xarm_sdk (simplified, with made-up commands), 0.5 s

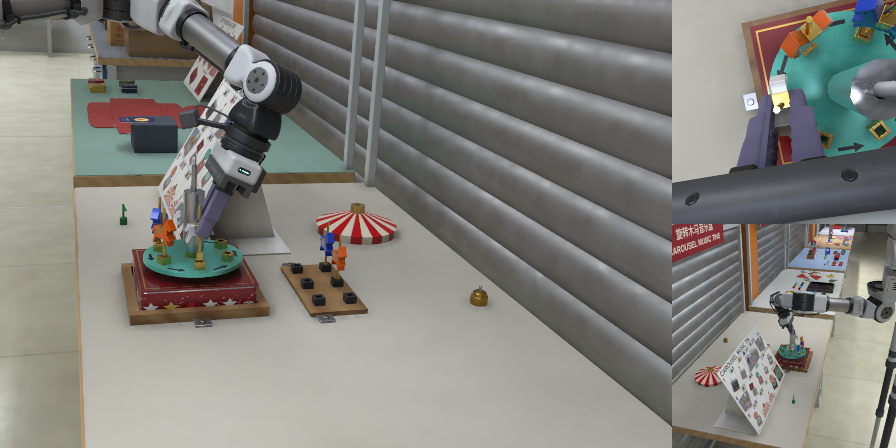R 650 -112 128, -42 -1 -91, -4 100 1, 11. Base. Camera 496 -1214 509, 29 90 -31, 96 -28 7
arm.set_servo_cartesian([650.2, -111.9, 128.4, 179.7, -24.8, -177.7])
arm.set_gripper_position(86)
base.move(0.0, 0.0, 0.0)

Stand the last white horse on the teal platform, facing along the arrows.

arm.set_servo_cartesian([650.0, -111.7, 116.3, 179.6, -24.7, -177.7])
arm.set_gripper_position(1)
base.move(-0.1, 0.0, 0.0)
